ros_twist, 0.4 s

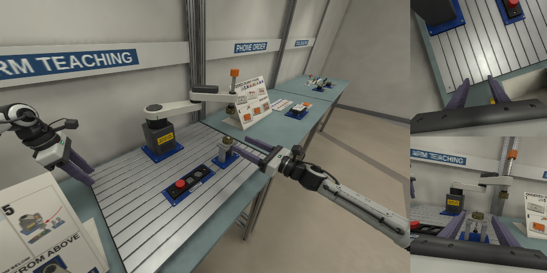R 606 -275 134, 85 52 -2, 52 -85 0, 79. L 601 308 88, 8 -22 -97, -93 -36 0, 54. Base. Camera 156 -19 505, 81 -18 -56, -22 -98 0

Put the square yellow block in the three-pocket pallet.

right_twist: {linear: {x: 0.000, y: 0.000, z: 0.000}, angular: {x: 0.00, y: 0.00, z: 0.00}}
right_gripper: {position: 0.079}
left_twist: {linear: {x: -0.112, y: 0.164, z: -0.027}, angular: {x: -0.12, y: -0.05, z: -0.17}}
left_gripper: {position: 0.064}
cmd_vel: {linear: {x: 0.000, y: 0.000}, angular: {z: 0.000}}
